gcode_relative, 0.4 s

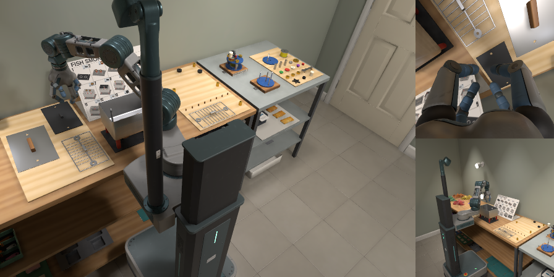R 625 230 187, 6 0 -100, 96 26 6, 40, tips 0 -30 157, 29 0 157, 0 29 157, -30 0 157. Base. Camera -631 461 1063, 55 -48 -68, -59 -80 9

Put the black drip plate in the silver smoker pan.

G91 G1 X60.7 Y28.5 Z-58.0 A1.1 B-2.0 C-9.3 S42.8
